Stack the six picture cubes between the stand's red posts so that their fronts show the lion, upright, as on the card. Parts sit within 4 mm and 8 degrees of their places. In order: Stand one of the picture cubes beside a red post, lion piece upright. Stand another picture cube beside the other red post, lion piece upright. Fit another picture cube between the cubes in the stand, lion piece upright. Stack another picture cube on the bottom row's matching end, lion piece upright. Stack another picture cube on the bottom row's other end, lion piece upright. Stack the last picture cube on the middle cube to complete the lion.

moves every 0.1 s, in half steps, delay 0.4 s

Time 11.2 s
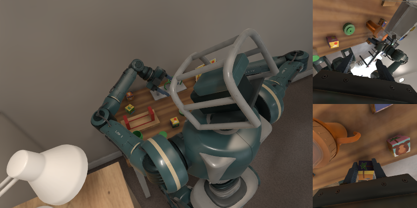C552 R571729419500598479598504520041e644659423 L510692420579558482560429537068e435670362

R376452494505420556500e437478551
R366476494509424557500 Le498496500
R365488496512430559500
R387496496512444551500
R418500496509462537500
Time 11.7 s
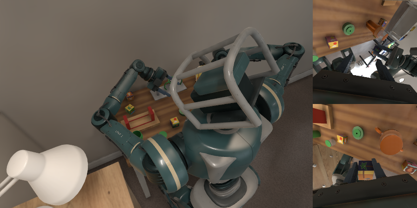C552 R547704418477592468554539574041e637652429 L510692420579558481560429537068e435670362

R457500498506482519500
R486502501
R498502500500500502500
hold
hold
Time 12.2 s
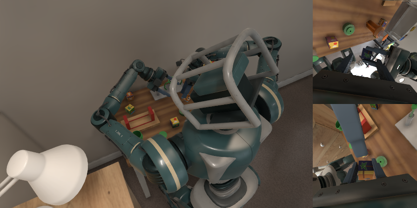C552 R519701417458581459492541591041e618652440 L510693420579558481560429537068e435670362

L512506500491512494500
L524512497481522487500
L537520491479524486500
L546524483482520489500
L549526478489512494500
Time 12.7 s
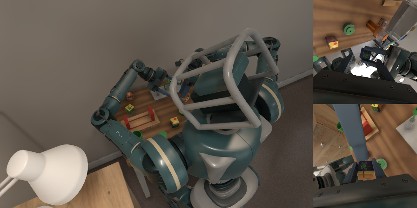C552 R518701417457581460491540591041e617652441 L510693420579558480560429537068e435670362

L545526479
L537520480
L526514487502500500466
L513508493
hold
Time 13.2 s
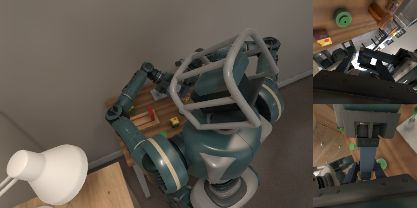C552 R518701417457581460491541591041e617652441 L521698417579545459560429537068e446676371

hold
L500500500
hold
R500500500500500500527
L500500500500500500493
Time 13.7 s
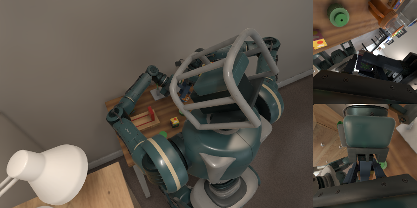C552 R518701417457581460491541591041e617652441 L526701414579546459560429537040e447679370

L500500500500500500504
hold
hold
hold
R502496502
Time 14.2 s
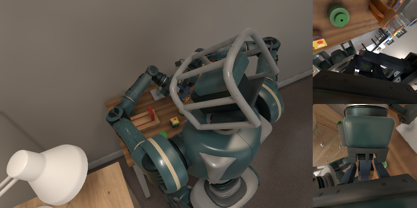C552 R518701417457581460491541591056e617652441 L526701414579546459560429537039e447679370

R515474513
R531454524 L496500499502500502500
R559454529504498499500 L471500496515506505500
R587468529510494498500 L441502491533516510500
R611492523519486494500 L415508482550526515500e449468469
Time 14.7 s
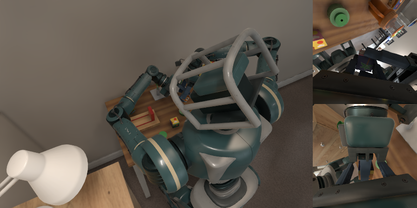C552 R519700417458581460491541591068e617652441 L526701414579546459560429537039e447679370

R624512516529478492500 L400512477559534519500e438462455
R629522513535474489500 L389512475562542522500e442462454
R631524515536472487500 L389512475558546525500e447466451
R629530515534472485500 L389510477555548528500
R629538513530476486500 L387510476551552529500
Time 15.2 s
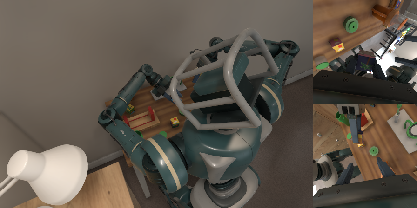C552 R537692424460585464487534593068e633652432 L514702412571560463568428513039e440675366

R622550510522480487500 L387508476545556532500
R616560509516486491500 L387508476542558535500
R608570509509492494500e535524397 L387508478536558536500
R593574506503496495500 L396508478530556537500
R560570502502498498500 L419518484520544531500e478484449
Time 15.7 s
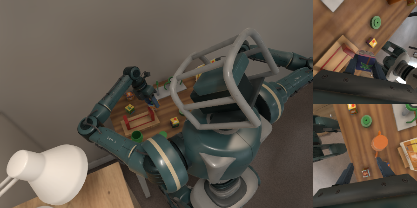C552 R575701429477596487465505594068e654658409 L481706404537591481571459443039e425667351

R528556498 L449526490512530520500e487498466
R508532498 L477520496506514509500e495502485
Le499502496
hold
L500500500
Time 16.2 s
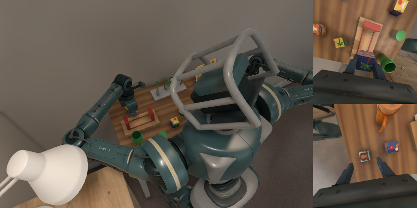C552 R598719430481598491460500592068e663662385 L455709399502600499541498409039e417662335

L498502500
L496514499
L495528497498502500500
L495546497
L496556499
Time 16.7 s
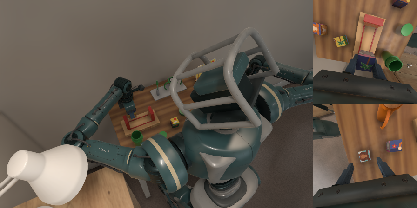C552 R598722430481598491460500592068e664662384 L453711399500600500538500407039e416662333

L493560497
L493558497
L496548499
L498534498
L498524498
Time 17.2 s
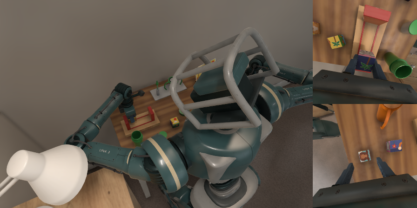C552 R598722430481598491460500592068e664662384 L452722398500600499537499407039e417667332

L498518498
L498510498
hold
hold
L498502498500500500517
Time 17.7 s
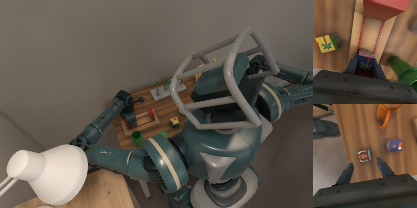C552 R598722430481598491460500592068e664662384 L451732398501600500537499407039e417672331

hold
hold
hold
hold
hold
R498512498
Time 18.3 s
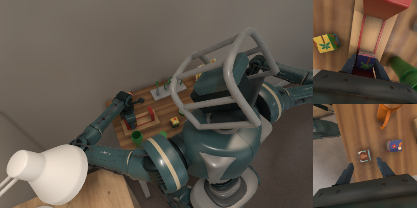C552 R598722430481598491460500592068e664662384 L451733398501600500537499407055e417672331

R491534498
R487554496
R485566495
R487562495e493502526
R491548496 Le498494500
R494528499500500500466
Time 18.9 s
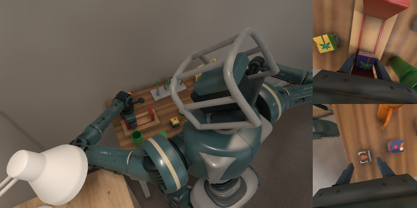C552 R598725430481598491460500592068e663661385 L451733398501600500537500407056e417672331

R498510498
hold
hold
R500500500
hold
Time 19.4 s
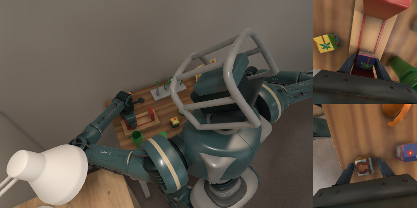C552 R595739429481598491460501592065e662661391 L451733398500600500537500407056e417671331

hold
R500500500500500500493
R500500500500500500504
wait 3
R502484500 L500482500
R504454501498500500500 L500450502
R487428495490504500500 L513418504502510500512
R453414481477508498500 L538400509506530501500
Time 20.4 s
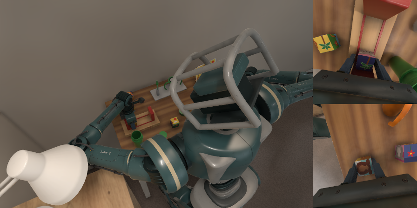C552 R595739429481598491460501591039e662661391 L451733398501600500537500407056e417671331

R425414470465512499500 L566408513513554502500
R406424460459514498500 L591428516517574505500
R395436456454516495500 L606442520520584508500e522470557
R390442459452516495500 L610446521520586510500
R384448462452514493500e414478609 L612446518519586515500
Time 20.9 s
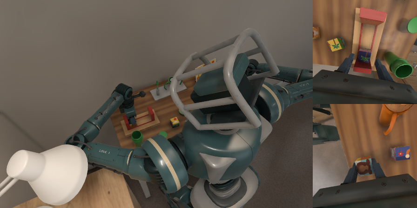C552 R593728428481597486462506592039e661660393 L453720398501600501532501405062e416666333

R379458465454514493500e402474603 L610444519520586516500
R376468470453514491500e389482596 L610444519520586520500
R375480476453514491500e383496580 L610446519521584522500
R373488489453512489500 L612448518520582527500
R376492504453512487500 L608452519520580529500
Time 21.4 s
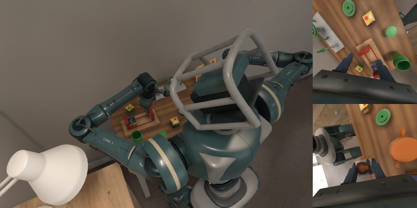C552 R562707416482583448477548585039e644657422 L482700403499598519453517414068e423657348

R396492519455510489500 L588472523517566525500
R431496532465508491500 L554510526511542516500
R464500532478506494500 L525526522505520507500
R487502517 L508516511
L502504502500500500500
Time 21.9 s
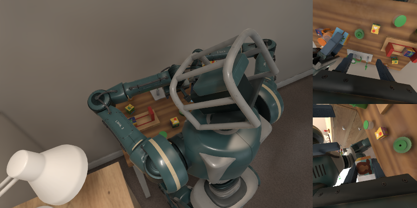C552 R529701411483555419492582557039e611656443 L512686409499593537403508477068e441645368

hold
L498500500500500500500
hold
L500500500
L500508502
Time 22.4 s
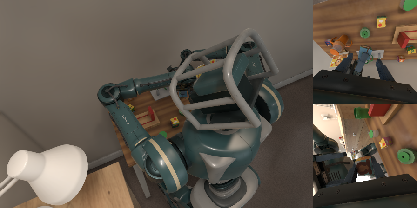C552 R519701416482541411499591542039e600661446 L520689413499591542400500497068e447645373

L502524508498498502500
L501540514
L502548520
L500548518
L499536515
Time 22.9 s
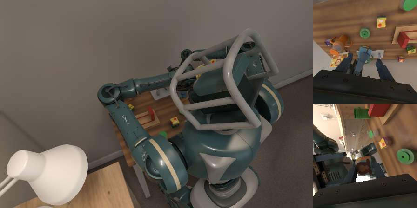C552 R519701416482541411499591542039e600661446 L520689413499591542400500497068e447645373

L500522508500500500466
hold
hold
hold
hold
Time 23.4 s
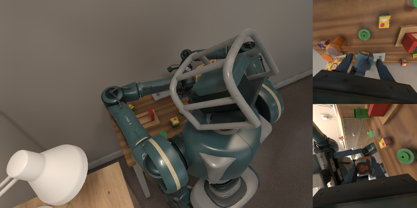C552 R519701416482541411499591542039e600661446 L520700418498591541400499496068e448651374

hold
hold
L498500500500498500493
R500500500500498500529 L498500500500498500504
hold
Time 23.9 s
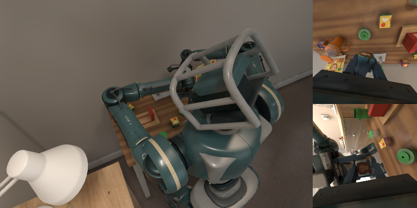C552 R519701416482541411499591542039e600661446 L520701418498591541400499496039e449652374

hold
hold
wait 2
R503492516
R511480543
R514472560 L491500498497490496500
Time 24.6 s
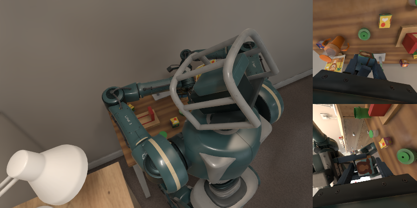C552 R519701416482541411499591542068e600661446 L519701418498591541400499496039e448652374

R512472561 L472500491493472487500
R508480541 L450504485490452480500
R504490518 L433510483485434475500
R501498504 L425514482482422473500
L421514483480418473500
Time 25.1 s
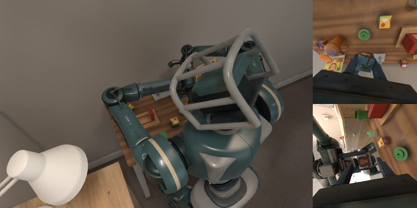C552 R520698422482541411498591542068e599660446 L519701418498591541400500495039e448652374

L421514481481418477500
L421514481482418481500e458512455
L423514483480416484500
L423516481481416485500
L423516481482416489500
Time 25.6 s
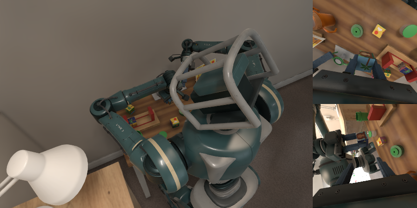C552 R522695429482541411499591542068e598659446 L501704413499596527426517435039e436659364

L423514481480418494500
L436520484483430495500
L455530489487448498500
L474526493494470501500
L489512498
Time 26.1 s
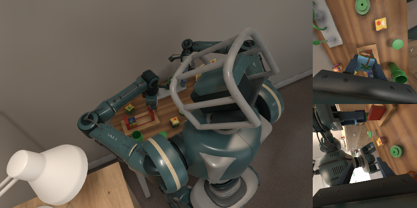C552 R522695429482541411499591542068e598659446 L480708408499600509497509400039e426663352

L498502500500498500500
hold
hold
hold
hold
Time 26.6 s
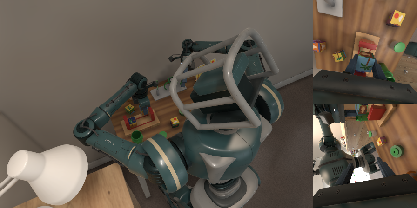C552 R522695429482541411499591542068e598659446 L469713405500600500537500407039e423666347

hold
L502498502
hold
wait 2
L500518500502500500500e497502495
L502538500504502497500
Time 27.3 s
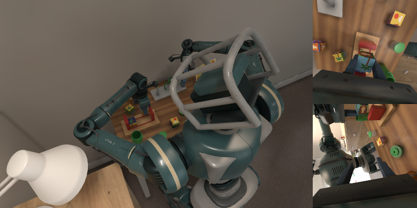C552 R522695429482541411499591542068e598659446 L470713405500600499537500407039e423666347

L504556499
L504566501
L504560501
L504548501
L502534500
L500522500
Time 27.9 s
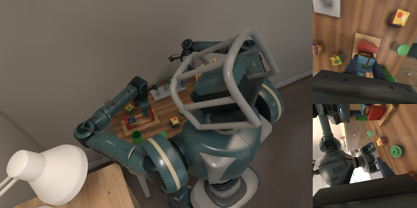C552 R522695429482541411499591542068e598659446 L470720405501600501537500407039e423669346

L500510500
hold
hold
L500502500500500500517
hold
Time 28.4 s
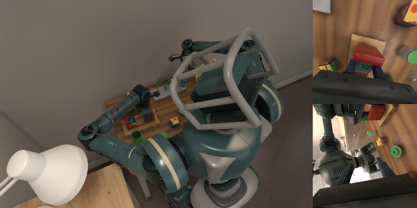C552 R522695429482541411499591542068e598659446 L471732406501600501537500407039e424674346

hold
hold
R496506493505504493500 L500480502
R492514481514510479500 L500446502
R487524468526516466500e502464500 L487426519500500500530
R484532458536524456500e498450498 L467428547
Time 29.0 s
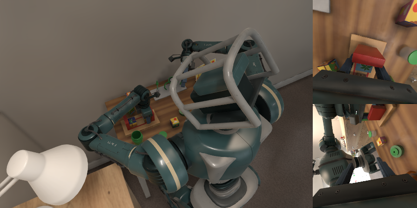C552 R522695429482541411499591542068e598659446 L471733406501600501537501407056e424675346

R481536455541530451500e491440496 L446448578498500500500
R480538453542536453500 L432478599e528478547
R479536455543538459500 L428498608500502502500e540486557
R482532459542540463500 L429508604500502502500e549492562
R482532459542542465500 L437518592e555498562
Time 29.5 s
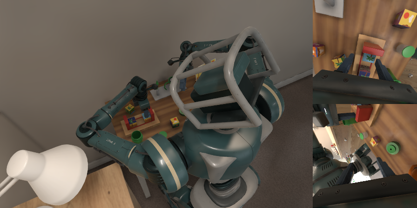C552 R519699423484560422524579556068e599652446 L468719411501600501537501407068e424668349

R481532457545546469500 L455530570e551506551
R481532457546548473500 L474534542e535508534
R481532457546550476500 L487522519e517508515
R482536463544546483500
R489542474531532492500 L500500500500500502500
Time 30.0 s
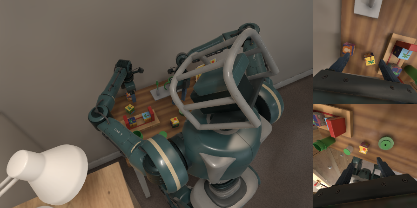C552 R514709411492590457569536562068e589633443 L450717438501600499536499407086e435665364

R495538485518520496500 L500502498
R499520494
R500504498
hold
hold
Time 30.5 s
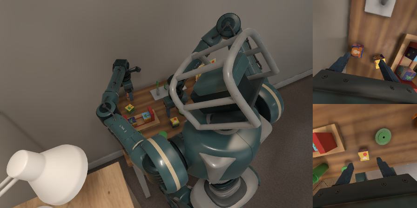C552 R510719400500600497593502537068e560613427 L446722443501600500536500407086e440666368

hold
hold
hold
hold
L497522507
L496542513500498500500
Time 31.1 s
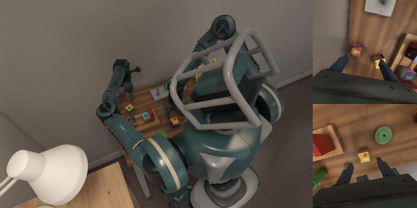C552 R509722400500600499594500533068e556613425 L446722443500600500536500407086e440666368

L496558513
L498562509500498500500
L499554504
L500536502500500500460
L500518500500500500460
L500506500500500500460
